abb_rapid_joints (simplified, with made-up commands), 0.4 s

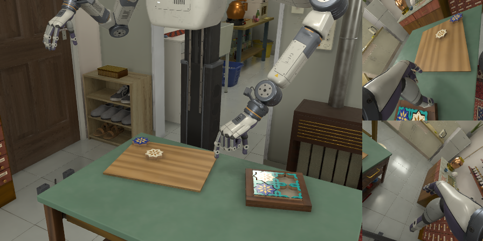R joints -32 37 46 144 56 -86 9, 318 -396 328, 0 0 -100, 100 0 0, 96, tips 15 -12 123, 21 106 124, 4 106 125, -13 107 122, -28 104 102. L joints 61 79 -121 103 3 1 57, 352 375 79, -1 0 -100, -75 66 1, 55, tips 15 1 124, 15 -95 125, 7 -43 74, -10 -40 66, -21 -39 60. Torso joints 770. Base. Camera 1331 804 631, -78 -49 -39, -54 84 1
T_ROB_R: MoveAbsJ [-32.5,37.3,46.4,143.8,55.8,-86.3,8.6], v10, fine, tool0;
T_ROB_R: g_MoveTo 96.0;
T_ROB_R: Set_thumb [14.9,-12.0,123.1];
T_ROB_R: Set_index [21.1,105.6,124.2];
T_ROB_R: Set_middle [3.9,106.3,125.3];
T_ROB_R: Set_ring [-12.6,106.7,121.6];
T_ROB_R: Set_little [-28.1,104.4,102.2];
T_ROB_L: MoveAbsJ [61.4,79.3,-120.6,102.8,3.2,1.4,57.4], v10, fine, tool0;
T_ROB_L: g_MoveTo 55.2;
T_ROB_L: Set_thumb [14.9,1.3,124.3];
T_ROB_L: Set_index [15.2,-94.8,125.4];
T_ROB_L: Set_middle [6.6,-43.1,73.7];
T_ROB_L: Set_ring [-10.1,-40.4,66.2];
T_ROB_L: Set_little [-21.2,-38.8,59.5];
Set_torso [770.1];
Set_base [0.0,0.0,0.0];

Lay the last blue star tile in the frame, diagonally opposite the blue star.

T_ROB_R: MoveAbsJ [-32.5,37.3,46.4,143.8,55.8,-86.3,8.5], v10, fine, tool0;
T_ROB_L: MoveAbsJ [50.3,71.7,-108.7,113.2,2.3,-17.3,60.1], v300, fine, tool0;
T_ROB_L: Set_thumb [15.0,1.4,124.2];
T_ROB_L: Set_index [15.3,-95.0,125.3];
T_ROB_L: Set_middle [6.6,-43.2,73.5];
T_ROB_L: Set_ring [-10.2,-40.5,66.2];
T_ROB_L: Set_little [-20.9,-38.9,59.1];
